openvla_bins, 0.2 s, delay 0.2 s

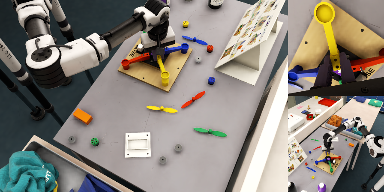R 54 -150 1008, 7 49 87, -96 28 -8, 16. Base. Camera 896, -7 -49 -87

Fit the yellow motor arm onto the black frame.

129 132 134 128 128 128 0 128 128 128
